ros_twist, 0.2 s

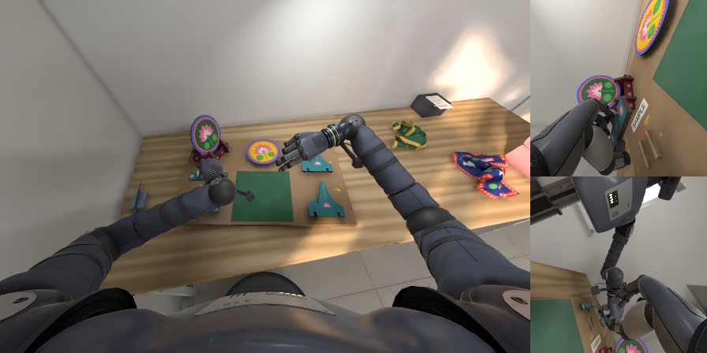R 458 -60 199, 0 73 -68, -60 54 58, 23, tips 15 28 124, 24 66 125, 6 65 126, -10 40 66, -22 39 60. L 493 211 87, 19 62 -76, -98 7 -19, 14, tips 17 -26 106, 17 -66 108, 6 -44 64, -10 -41 58, -21 -41 52. Camera 122 0 616, 58 0 -82, 0 -100 0

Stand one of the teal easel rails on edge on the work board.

right_twist: {linear: {x: 0.000, y: 0.000, z: 0.000}, angular: {x: 0.00, y: 0.00, z: 0.00}}
right_gripper: {position: 0.023}
right_thumb: {thumb_x: 0.000, thumb_y: 0.000, thumb_z: 0.000}
right_index: {index_x: 0.000, index_y: 0.000, index_z: 0.000}
right_middle: {middle_x: 0.000, middle_y: 0.000, middle_z: 0.000}
right_ring: {ring_x: 0.000, ring_y: 0.000, ring_z: 0.000}
right_little: {little_x: 0.000, little_y: 0.000, little_z: 0.000}
left_twist: {linear: {x: 0.050, y: -0.164, z: 0.144}, angular: {x: -0.33, y: -0.84, z: -0.28}}
left_gripper: {position: 0.000}
left_thumb: {thumb_x: 0.000, thumb_y: 0.000, thumb_z: 0.000}
left_index: {index_x: 0.000, index_y: 0.000, index_z: 0.000}
left_middle: {middle_x: 0.000, middle_y: -0.005, middle_z: -0.007}
left_ring: {ring_x: 0.002, ring_y: -0.003, ring_z: -0.008}
left_little: {little_x: -0.002, little_y: -0.005, little_z: -0.003}
